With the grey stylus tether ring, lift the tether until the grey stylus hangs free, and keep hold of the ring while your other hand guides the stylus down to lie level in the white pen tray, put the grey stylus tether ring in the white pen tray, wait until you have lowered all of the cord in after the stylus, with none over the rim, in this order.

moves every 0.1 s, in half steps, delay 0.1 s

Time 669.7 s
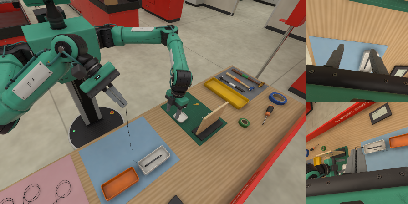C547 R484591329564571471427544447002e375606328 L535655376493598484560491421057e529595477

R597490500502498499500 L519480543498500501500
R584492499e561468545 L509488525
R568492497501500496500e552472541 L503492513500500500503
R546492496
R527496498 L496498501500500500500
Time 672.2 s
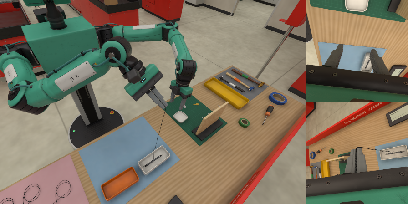C547 R514594330565571474428546448002e397599342 L539651385491598481560490421060e530595488

R513560513501500502500
R510564511503500505500
R506564508
R499564504501500504500e502530500
R490562498501500504500e493530494
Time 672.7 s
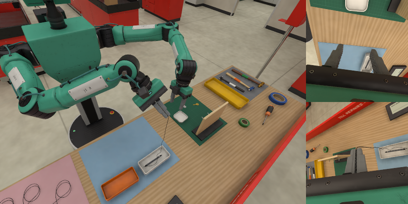C547 R518611333563573474427544448002e399608344 L539651385491598481560490421060e530595488

R475562486503500505500
R461564474503500505500
R449564465503500507500
R442564460503500507500
R445562463503500507500
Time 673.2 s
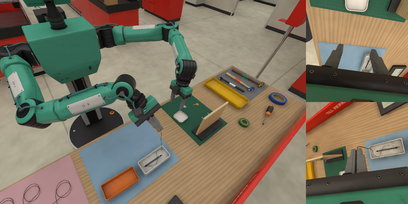C547 R512628328559577476425542449002e392619338 L539651385491598481560490421060e530595488

R454564469504500507500
R473564483504500507500e481528494
R492564498503500507500e499522504
R513562513502500509500e522518520
R532562528504500509500e542514532
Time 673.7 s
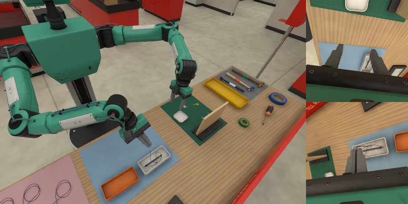C547 R503646322554581478422538450002e384628334 L539651385491598481560490421060e530595488

R547564538504500509500
R550562540502500509500 L498498501
R545562537503500507500
R536560531503500507500
R515556516504500509500
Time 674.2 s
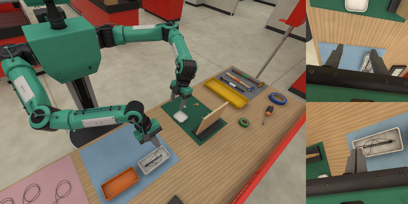C547 R515663331547586481419533451002e397631345 L539651385491598481560490421060e530595488

R496552501504500509500
R474548481504500509500
R458544468502500509500
R446542461504502509500
R444542460504500509500e470514479
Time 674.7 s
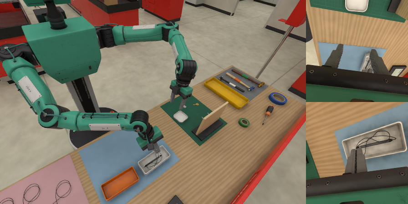C547 R513678329539590483417527452002e399636349 L539651385491598481560490421060e530595488

R451540464504500509500
R460536470504500509500
R474528481503500507500
R484518490501500504500
R492506498
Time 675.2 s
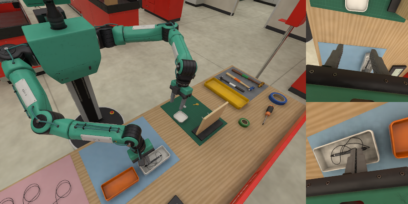C547 R502688320532594486415522453002e393640344 L539651385491598481560490421060e530595488

hold
hold
R498498500500500500515
R498498500500500500507
hold
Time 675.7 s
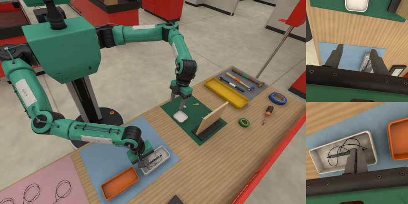C547 R502690320531594486414521453014e393640345 L539651385491598481560490421060e530595488

R496496501
hold
hold
R498498501500500498507
hold
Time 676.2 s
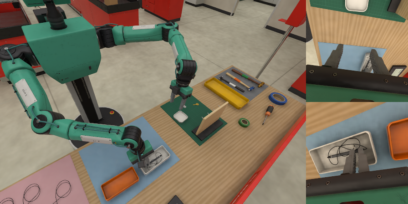C547 R501690320531594486414521453007e393640345 L539651385491598481560490421060e530595488

hold
hold
hold
R496496501
R496488501
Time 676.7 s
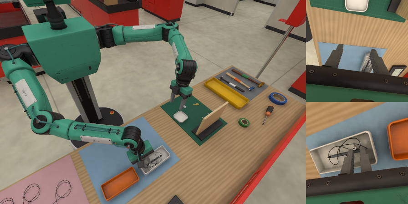C547 R502690320531594487415522453014e392640344 L539651385491598481560490421060e530595488

R493476503
R488460506
R484444509
R474434513
R462430520
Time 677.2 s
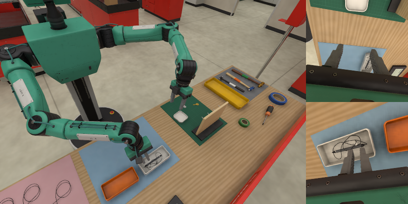C547 R499680321532594486415522453014e390638342 L539651385491598481560490421060e530595488

R450428527e464482469
R441426533e459478466
R438428537e460482470
R440434535e466490478
R450446527e475492484
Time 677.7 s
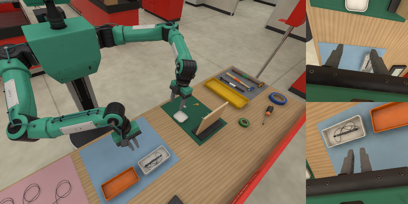C547 R486661329532594486415522453014e379634333 L539651385491598481560490421060e530595488

R464462520e486488489
R479478511e495492495
R490490506
hold
hold
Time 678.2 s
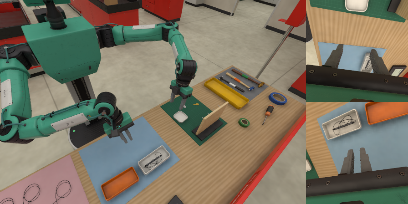C547 R480655332532594487415522453014e374632330 L539651385491598481560490421060e530595488

hold
hold
hold
hold
hold
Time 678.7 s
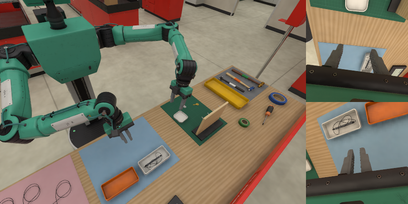C547 R480655332532594487415522453014e374632330 L539651385491598481560490421060e530595488

hold
hold
hold
hold
hold
